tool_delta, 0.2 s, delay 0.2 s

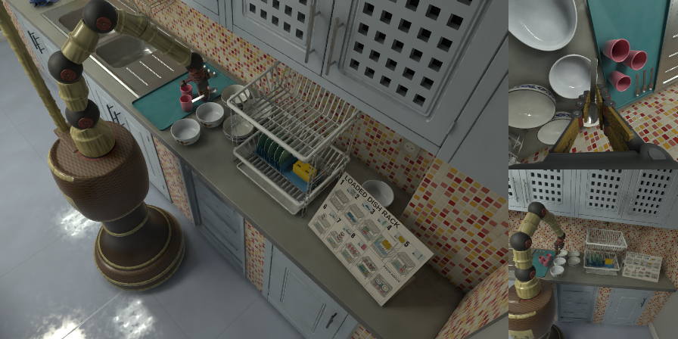R -238 1247 1443, 5 93 37, -49 -30 82, 13. Base. Camera 1424, 0 79 61, 100 0 0

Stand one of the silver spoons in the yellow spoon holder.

R540416452495483492487 B500500500
